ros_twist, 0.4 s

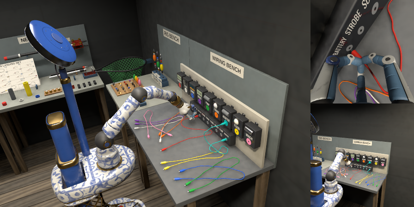R 731 137 864, 59 -13 -80, -81 -10 -58, 1, tips 0 -9 130, 8 1 134, -8 1 134. Base. Camera -45 -1334 1930, 28 83 -49, 92 -37 -10

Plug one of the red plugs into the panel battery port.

twist: {linear: {x: 0.021, y: -0.001, z: 0.000}, angular: {x: 0.00, y: 0.00, z: 0.00}}
gripper: {position: 0.003}
thumb: {thumb_x: 0.000, thumb_y: 0.000, thumb_z: 0.000}
index: {index_x: 0.000, index_y: 0.000, index_z: 0.000}
middle: {middle_x: 0.000, middle_y: 0.000, middle_z: 0.000}
cmd_vel: {linear: {x: 0.000, y: 0.000}, angular: {z: 0.000}}
